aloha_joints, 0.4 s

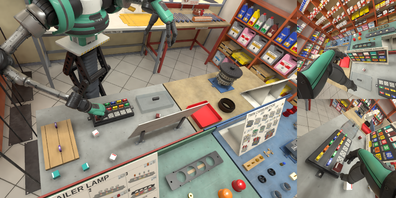R joints -22 63 -6 110 83 -45 -50, 330 -298 82, 1 -1 -100, 57 82 0, 41, tips 15 18 124, 23 75 125, 5 74 125, -10 42 59, -22 41 53. L joints 97 0 -59 76 52 -108 61, 489 -85 555, 0 0 -100, -100 0 0, 96, tips 15 12 123, 21 -106 124, 4 -106 125, -13 -107 122, -28 -104 102. Torso joints 441. Base. Camera 710 -685 871, -20 64 -74, 86 48 19
[1.694, 0.004, -1.028, 1.332, 0.899, -1.891, 1.067, 1.00, 0.015, 0.012, 0.123, 0.021, -0.106, 0.124, 0.004, -0.106, 0.125, -0.013, -0.107, 0.122, -0.028, -0.104, 0.102, -0.392, 1.096, -0.098, 1.916, 1.443, -0.781, -0.865, 0.43, 0.015, 0.018, 0.124, 0.023, 0.075, 0.125, 0.005, 0.074, 0.125, -0.010, 0.042, 0.059, -0.022, 0.041, 0.053, 0.441, 0.000, 0.000, 0.000]

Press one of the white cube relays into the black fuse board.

[1.693, 0.005, -1.028, 1.334, 0.900, -1.891, 1.068, 1.00, 0.015, 0.012, 0.123, 0.021, -0.106, 0.124, 0.004, -0.106, 0.125, -0.013, -0.107, 0.122, -0.028, -0.104, 0.102, -0.079, 0.994, -0.194, 1.680, 1.291, -0.820, -0.580, 0.51, 0.015, 0.015, 0.124, 0.023, 0.078, 0.125, 0.006, 0.080, 0.125, -0.010, 0.040, 0.065, -0.022, 0.039, 0.059, 0.441, 0.000, 0.000, 0.000]
